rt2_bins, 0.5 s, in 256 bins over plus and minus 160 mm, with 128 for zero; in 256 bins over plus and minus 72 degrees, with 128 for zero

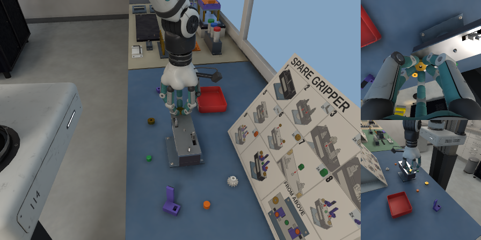R 396 329 104, 0 0 -100, -95 -31 0, 23, tips 0 -20 146, 18 -6 146, 12 15 147, -10 17 147, -19 -6 147. Camera 364 -261 548, 4 77 -64, 100 -6 0

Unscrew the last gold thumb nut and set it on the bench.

0 128 127 130 128 128 27 207 128 126 129 132 126 128 129 130 128 126 130 128 125 127 128
